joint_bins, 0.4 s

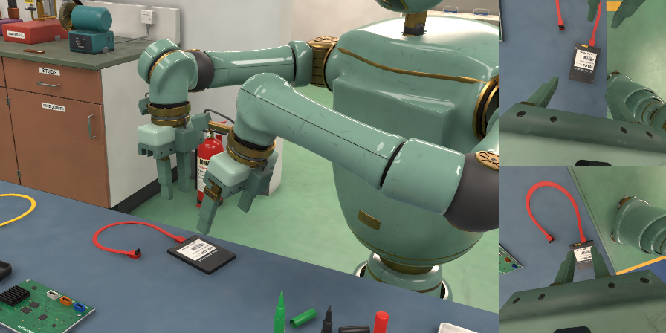R joints 98 23 -74 83 -137 125 89, 563 -100 103, -2 7 -100, -96 -29 0, 30. L joints 97 24 -76 95 -124 100 -34, 536 21 101, 9 -31 -95, -96 -28 1, 88. Torso joints 235. Camera 924 621 484, -54 -75 -39, -82 57 4

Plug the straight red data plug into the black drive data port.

done
